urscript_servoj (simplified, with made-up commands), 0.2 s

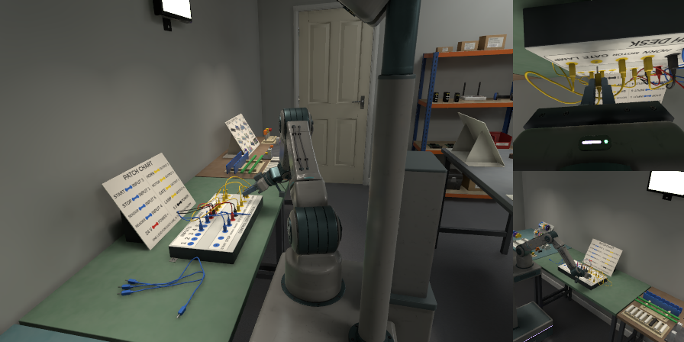R joints 72 52 0 87 78 57 -132, 424 -542 96, 85 4 -53, -5 100 0, 11. Torso joints 521. Base. Camera -12 678 639, 28 -90 -32, -96 -28 -5
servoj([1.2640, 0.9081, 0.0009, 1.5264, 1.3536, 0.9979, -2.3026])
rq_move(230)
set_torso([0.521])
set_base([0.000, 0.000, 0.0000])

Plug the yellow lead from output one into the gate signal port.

servoj([1.2659, 0.9184, 0.0045, 1.5203, 1.3578, 1.0012, -2.3039])
rq_move(255)
set_base([0.000, 0.000, -0.0001])
